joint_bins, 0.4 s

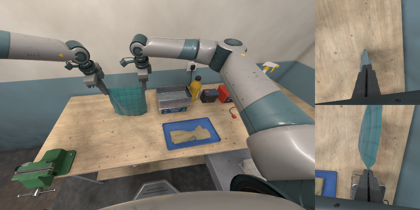R joints 95 15 -90 91 85 -89 -15, 657 -3 1163, 17 0 -98, 98 0 17, 2. L joints 119 38 -128 102 -78 59 -33, 658 233 1153, 18 -5 -98, 98 0 18, 2. Torso joints 858. Base. Head -8 48. Camera 135 -10 1581, 66 -9 -75, -14 -99 0

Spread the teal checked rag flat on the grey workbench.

122 133 122 152 111 135 149 9 112 140 141 151 90 131 157 0 128 128 128 128 128 128
